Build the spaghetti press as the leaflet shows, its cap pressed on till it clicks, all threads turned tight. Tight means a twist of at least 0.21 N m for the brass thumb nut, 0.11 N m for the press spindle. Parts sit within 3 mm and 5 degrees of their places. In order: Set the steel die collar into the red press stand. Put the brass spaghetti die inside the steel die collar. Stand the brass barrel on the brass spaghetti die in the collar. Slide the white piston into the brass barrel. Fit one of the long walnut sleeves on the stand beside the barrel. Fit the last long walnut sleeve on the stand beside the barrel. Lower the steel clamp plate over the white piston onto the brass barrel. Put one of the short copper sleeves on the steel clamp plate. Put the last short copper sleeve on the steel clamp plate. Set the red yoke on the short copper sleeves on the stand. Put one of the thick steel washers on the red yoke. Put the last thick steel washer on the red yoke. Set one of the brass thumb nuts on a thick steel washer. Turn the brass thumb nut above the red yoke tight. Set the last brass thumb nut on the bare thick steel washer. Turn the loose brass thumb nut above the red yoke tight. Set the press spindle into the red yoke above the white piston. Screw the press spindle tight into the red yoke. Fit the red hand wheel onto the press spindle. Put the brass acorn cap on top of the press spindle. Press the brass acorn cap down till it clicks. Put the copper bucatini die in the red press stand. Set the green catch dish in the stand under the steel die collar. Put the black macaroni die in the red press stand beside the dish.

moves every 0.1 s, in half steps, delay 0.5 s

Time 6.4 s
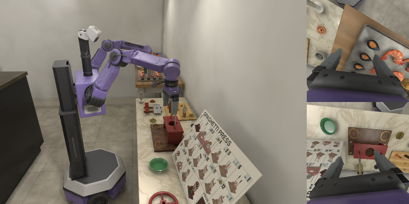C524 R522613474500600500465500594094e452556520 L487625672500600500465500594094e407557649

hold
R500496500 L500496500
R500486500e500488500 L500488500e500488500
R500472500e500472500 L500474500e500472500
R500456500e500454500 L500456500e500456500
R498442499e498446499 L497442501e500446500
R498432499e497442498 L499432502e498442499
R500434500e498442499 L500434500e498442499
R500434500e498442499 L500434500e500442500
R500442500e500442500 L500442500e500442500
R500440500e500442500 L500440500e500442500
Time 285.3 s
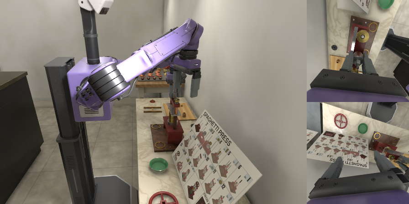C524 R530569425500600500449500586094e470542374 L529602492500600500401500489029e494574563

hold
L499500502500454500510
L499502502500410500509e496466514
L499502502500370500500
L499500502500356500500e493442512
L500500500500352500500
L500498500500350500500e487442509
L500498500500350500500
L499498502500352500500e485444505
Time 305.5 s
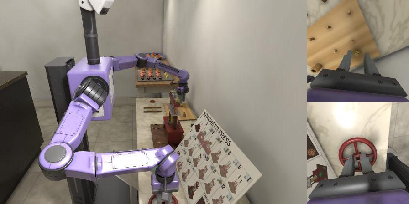C524 R511665377500600499401500487024e429601362 L557657597500600500557500583038e477576600

R503440525
R508420547
R511408573
R513400588e545460485
R515396597e556452486
R516396599
R516396599
R516396599502502501500
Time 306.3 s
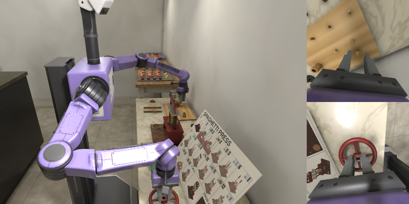C524 R511657381500600500401500487024e431597360 L557657596500600500557500582038e477576600

R516396599
R515396601
R515398601
R515398604
R516402607
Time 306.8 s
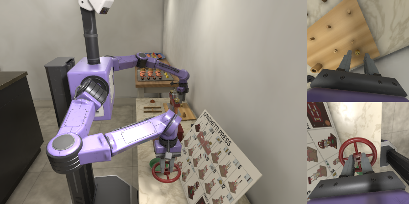C524 R515636402500600499401500487024e444585358 L557657597500600500557500583038e477576600

R516404609
R517410612
R518412615
R517418619501502498500e568404576
R518422622
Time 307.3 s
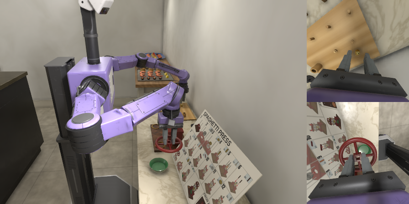C524 R517618419499600500401499488024e460567361 L557657597500600500557500583038e477576600

R519428625
R519432628
R520436630
R520438630e549442611
R519440632
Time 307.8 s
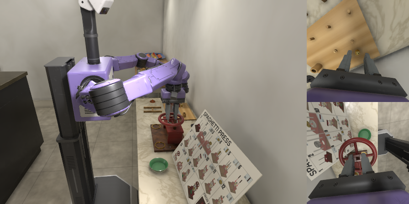C524 R521600443499600499401499489024e474546375 L557657597500600500557500583038e477576600

R520442630
R519450625
R517458617
R514482594501502498500e522490585
R510504570
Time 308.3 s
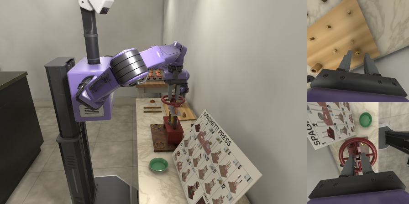C524 R525589466499600499401499489024e484533395 L557657597500600500557500583038e477576600

R507524542
R504530519
R503524507
R501514503
hold
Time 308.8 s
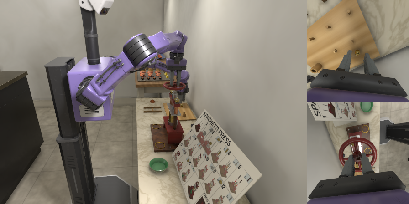C524 R528582488499600499401499489024e490528415 L557657597500600500556500583038e477576600

hold
hold
hold
hold
R498498499
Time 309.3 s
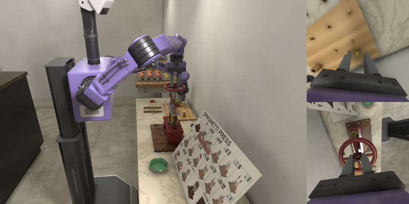C524 R529587492500600500401500489024e492529417 L557657597500600500557500583038e477576600

R498504499
R498508499
R500512500
R500512500
R500512500
R498510499
R498510499
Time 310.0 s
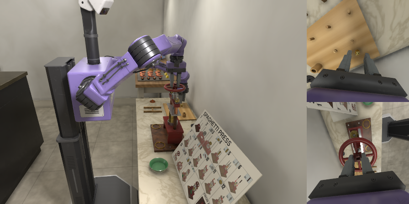C524 R529588492500600500401500489024e492530417 L557657597500600500557500583038e477576600

R498510499
R498510499
R498510499
R497510501
R497510501
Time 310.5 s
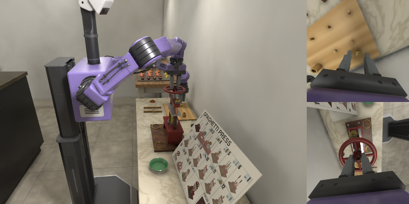C524 R529591492500600500401500490024e492530417 L557657597500600500557500583038e477576600

R497510501
R498508499
R498504499
hold
hold
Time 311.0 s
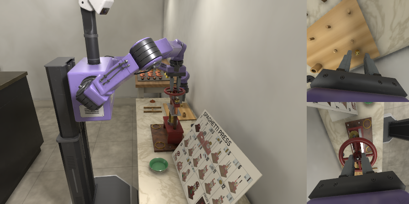C524 R529593492500600500401500490024e493531417 L557657597500600500557500583038e477576600

R498502499500500500510 L502508497
R498500499 L503516495
R498486499 L506530494
R498472496500502500500 L505538496
R491454480499510497500e482482484 L504540498
R483448459496522495500 L501532498
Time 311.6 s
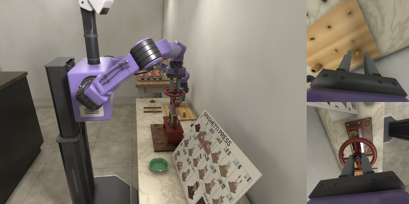C524 R529594492500600500401500489029e493531417 L557657597500600500556500583038e477576600

R469464429494538491500 L500520500
R458490401490554486497 L498512499500500500462
R451518387489564484500e430470419
R448538380487570483500e429478420
R452558385487572483500e436486432
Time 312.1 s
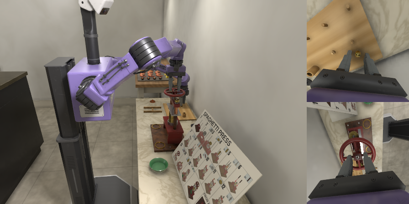C524 R528590491501600500400501492034e491529415 L558663596500600500556500583038e479579597

R455574391486574482500e445488449
R458590401486572482500e456490468
R461600412486572482500e470490484
R464606418487570483500
R466608422486570484497
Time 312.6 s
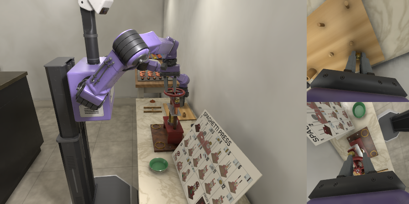C524 R519591470510599491407512533031e478524400 L558665596500600500556500583016e479580597

R467610425486570484500e506488528
R467612428487568483500e519490540
R471618437489562484500e539498550
R475622446491554485500e554508560
R479628461494538491500e572526562
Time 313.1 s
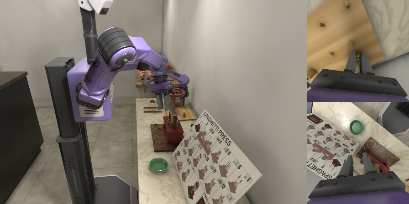C524 R512608453514596477432526568031e472522396 L558665596500600500557500583016e479580597

R486628473e580544557
R491626485e583558552
R495618492e579564547
R497596498e563558539
R497572501e546546529
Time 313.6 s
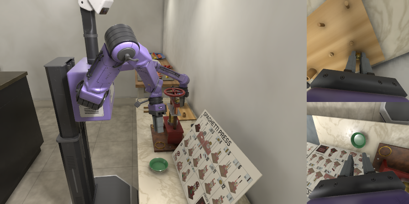C524 R507631440511593464470538587028e480522406 L558665596500600500557500583016e479580597

R499542502
hold
hold
hold
hold
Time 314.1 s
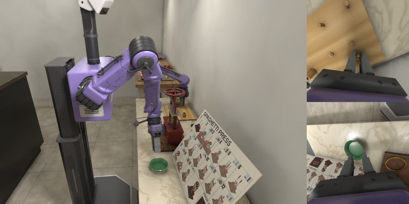C524 R505654437510592462475539589028e494533416 L558665596500600500557500582016e479580597

L500486500
L500468500
L499436494
L496410488
L493390474e479448522
L488382459
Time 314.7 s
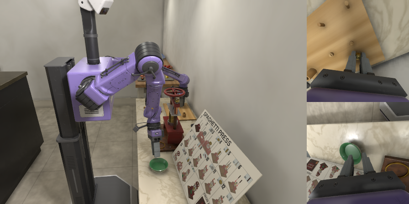C524 R505658438510592463475539589028e496535417 L558665596500600500557500582016e479580597

L483382440
L478388425
L474394413
L472402405
L472406402e495448490
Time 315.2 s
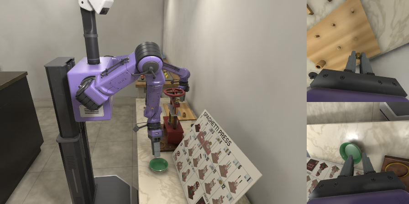C524 R505658438510592463475539589028e496535417 L557649593500600500556500583016e476571601

L471408399e498450485
L472408398e501452479
L472408398e503448473
L471412395e506448468
L470414394e506448464
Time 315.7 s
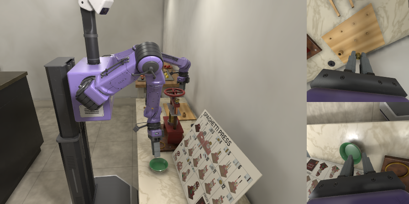C524 R505658438510592463475539589028e496535417 L552628577501600500557500582016e473559601

L470420389e508450458
L467426387e511452453
L467434383e511454448
L467440380e513454442
L466446377e513458437
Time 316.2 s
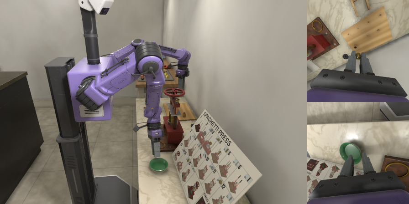C524 R505658438510592463475539589028e496535417 L547610556500600500556500583016e473549597

L464450376e514460433
L464458373e514464429
L465462372e513466423
L463466371e513470419
L465468372e511474415
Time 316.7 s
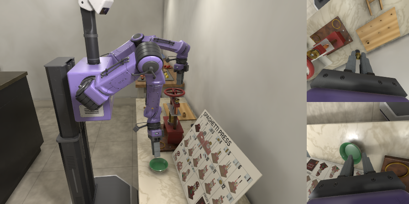C524 R505658438510592463475539589028e496535417 L541597533500600500557500582016e475540586

L465470379e509478418
L469476391e506484423
L477490420e506492442
R500500500 L483506447e506500464
L493512474
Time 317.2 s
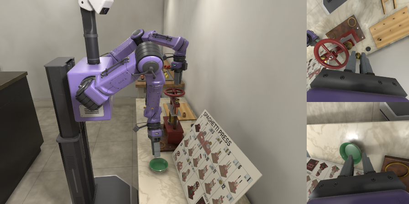C524 R505658438510592463475539589028e496535417 L534589508500600500556500583016e478533571

L496512491
L499506497
hold
hold
hold
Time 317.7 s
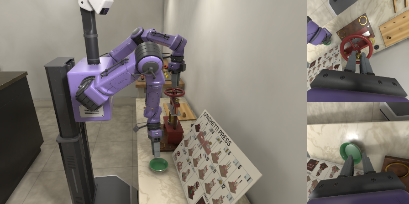C524 R505658437510592463475539589028e495535417 L529588492500600500557500582016e479531560

hold
hold
L499502502
L499506502
L499508502
L499512502
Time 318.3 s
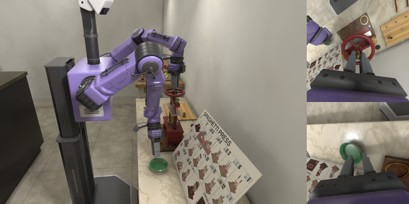C524 R505658438510592463475539589028e496535417 L529589492500600500557500582016e479532560

L499512502
L499512502
L500512500
L500510500
L500508500
hold
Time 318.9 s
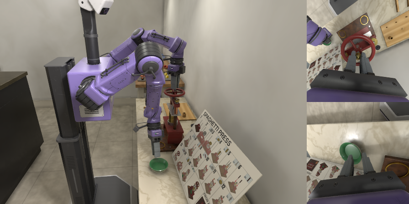C524 R505658438510592463475539589028e496535417 L529591492500600500557500583016e480532560

hold
L500502500500500500510
hold
hold
hold
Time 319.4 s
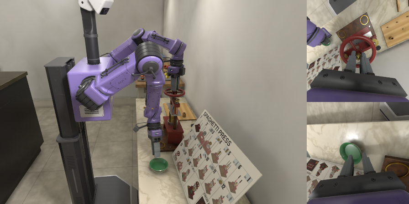C524 R505658438510592463475539589028e496535417 L529592492500600500556500583016e480532561

hold
L498496499
L498492499
L500488500
L500488500
L500488500
L500488500
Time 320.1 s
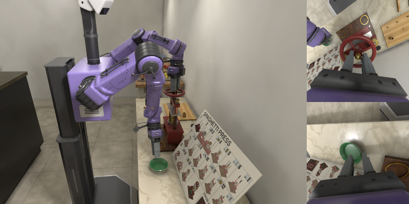C524 R505658438510592463475539589028e496535417 L529592492500600500556500583026e480533560

L500488500
L499488502
L499488502
L499488502
L500490500
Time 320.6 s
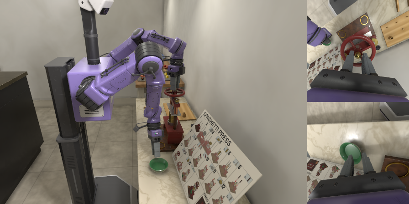C524 R505658438510592463475539589028e496535417 L529590492500600500556500583026e479532560

hold
hold
L500500500500500500473
hold
hold
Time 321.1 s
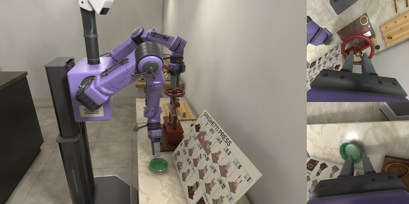C524 R505658438510592463475539589028e496535417 L529588492500600500556500583026e479531560

hold
hold
L500504500
L500510500
L500514500
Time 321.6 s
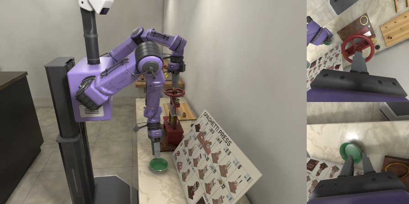C524 R505658438510592463475539589028e496535417 L529588492500600500556500583000e479531560

L500516500
L500520500
L500524500e510512504
L500528500
L500532500
L500536500
L503502499500500500500
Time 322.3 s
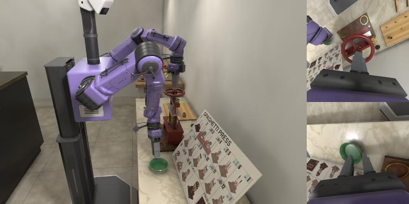C524 R505658438510592463475539589028e496535417 L529588492501600499556500583000e479531560

L500502500501500503500
hold
L500502500
hold
hold
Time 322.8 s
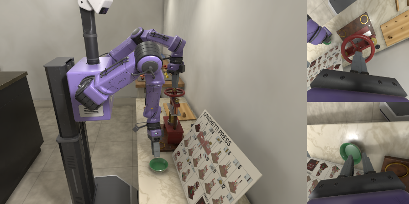C524 R505658438510592463475539589028e496535417 L529588492502600499556500583000e479531561

L500500500502500501500
L498498499502500501526
hold
hold
hold
hold
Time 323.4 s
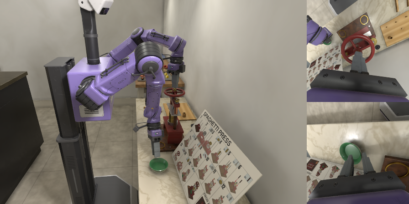C524 R505658438510592463475539589028e496535417 L529588492500600499556500583000e479531560

hold
hold
hold
hold
L500508500
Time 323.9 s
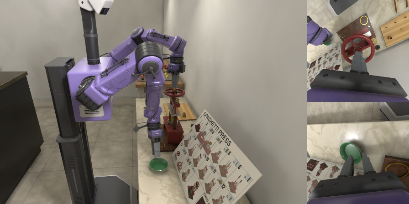C524 R505658438510592463475539589028e496535417 L529588492500600500556500583018e479531560

L500516500
L499524502
L499526502
L499520502
hold
L500504500
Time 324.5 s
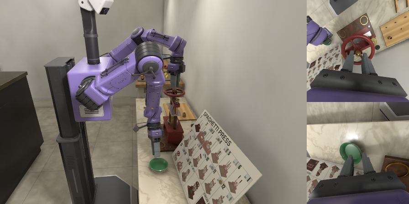C524 R505658438510592463475539589028e496535417 L529589492500600500556500583026e479531560

L500500500500500500474
hold
hold
hold
hold
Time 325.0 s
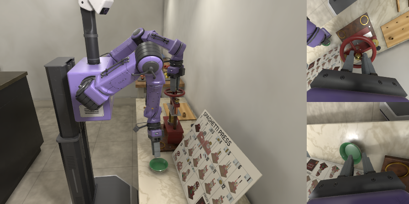C524 R505658438510592463475539589028e496535417 L529592492500600500556500583026e480532560

hold
L498498499
L498494499
hold
hold
hold
L498498499
hold
hold
hold
L498498499500500500511
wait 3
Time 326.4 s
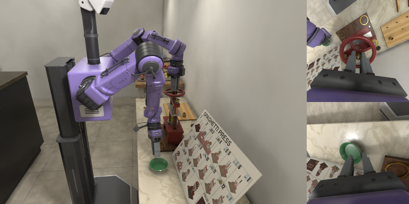C524 R505658438510592463475539589028e496535417 L529592492500600500556500583016e480532560

L502496501
L502478501
L499458506
L494440525500502500500
L488446549
L482482581500504500500e476492577
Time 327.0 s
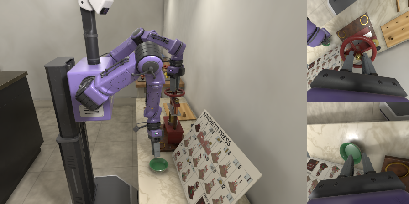C524 R505658438510592463475539589028e496535417 L529592492500600500556500583027e479532560

L477522604499504502500e477508601
L473552618499504502500e477522616
L473564622500504500500e470528616
L471566621500504500500e465534613
L470566620502506501503e461538608
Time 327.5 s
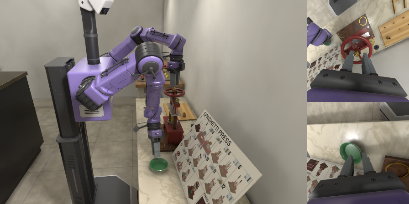C524 R505658437510592463475539589028e496535417 L528584496500600500557500582027e476528564

L470566620502506501500e457544603
L471568621e453548598
L473568622502504501500e446552594
L473568622502504501500e442556589
L471566621502506501500e436560583
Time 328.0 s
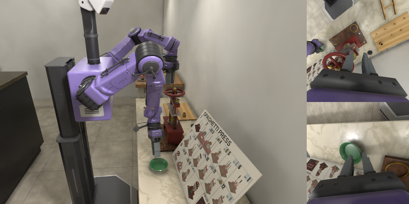C524 R505658438510592463475539589028e496535417 L522595521500600499560500580027e470534587

L472566620e432564578
L472568620500504500500
L471568621500504500500
L471568621500504500500
L471566621502506501500
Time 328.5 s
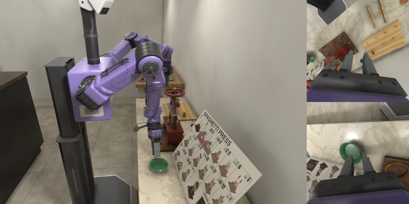C524 R505658438510592463475539589028e496535417 L517608546500600500562500578030e459544606

L472566620
L472566620502504501500
L472568620502504501500
L473568622502504501503
L473568622502506501500
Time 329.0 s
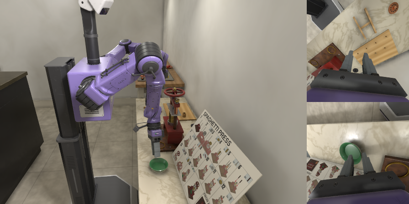C524 R505658438510592463475539589028e495535416 L511622569500600499565500576030e444558619

L471568621
L471566621501504498500
L472566620501504498500
L475568612501504498500
L478568595502504501500
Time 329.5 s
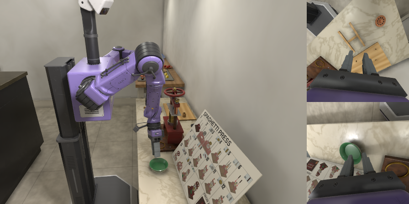C524 R505658438510592463475539589028e495535416 L506635593500600499567501574033e429571624

L484568570
L490562546
L494554525
L497544512
L500528504501500498500
